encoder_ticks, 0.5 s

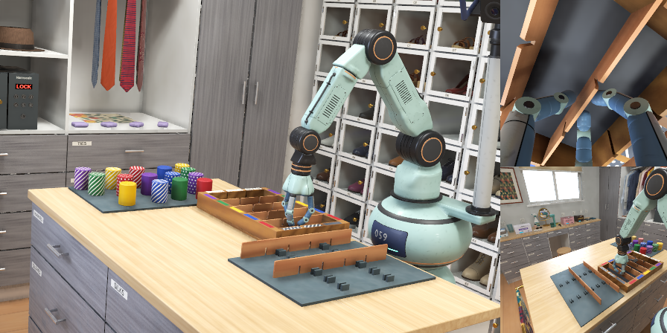R joints 13 26 121 1 27 -102, 395 -102 44, 1 -2 -100, 4 100 -2, 22, tips 0 -19 147, 16 9 146, -16 10 146. Torso joints 299. Base. Camera 1700 1334 601, -60 -77 -20, -80 59 10
2201,2341,3423,2061,2352,883,22,0,-19,147,16,9,146,-16,10,146,299,0,0,2048

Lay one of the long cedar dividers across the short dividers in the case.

2120,2289,3348,2049,2483,974,21,0,-19,147,16,9,146,-15,9,146,299,0,0,2048
